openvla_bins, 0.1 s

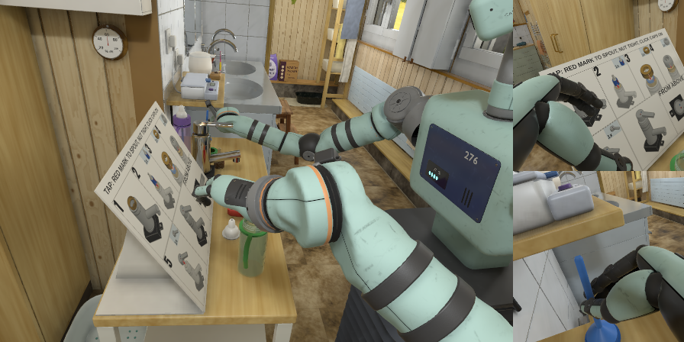R -190 -184 1239, -79 19 58, 48 -39 78, 2, tips 13 32 105, 17 47 106, 4 48 106. L -36 51 485, -8 36 93, 93 35 -6, 62, tips 13 -2 105, 18 -77 105, 3 -77 105. Base. Camera 521, 7 -87 -48

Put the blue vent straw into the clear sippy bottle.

131 125 125 129 127 128 0 128 128 128 128 128 128 128 128 128 129 126 132 141 129 122 196 128 128 128 128 128 128 128 128 128 128 128 128
